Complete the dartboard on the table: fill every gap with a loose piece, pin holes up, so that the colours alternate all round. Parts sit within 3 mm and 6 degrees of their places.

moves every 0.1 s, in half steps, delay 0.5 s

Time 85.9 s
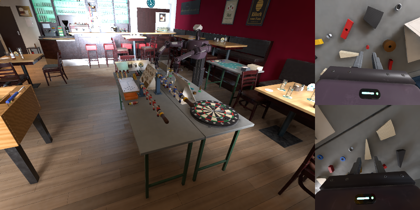C530 R495694868500600500500500600038e539587917 L567694780500600500485500401027e633587781

R502558500 L502560498e492558523
R504544501 L504546501e494548521
R504524501 L506526501
R504508501 L506510501
R504500501
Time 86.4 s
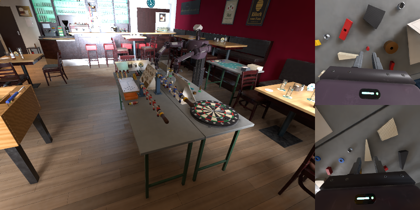C530 R495703868500600500500500600038e539592914 L567703780500600500485500401027e631593783

R504498501
hold
hold
hold
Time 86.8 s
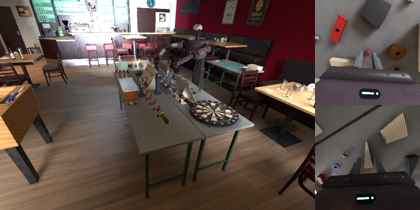C530 R495710868500600500500500600038e540597911 L567710780500600500485500401027e630600785

R504496501500502500462 L504498501502500500473
hold
R502498500500500500500
hold
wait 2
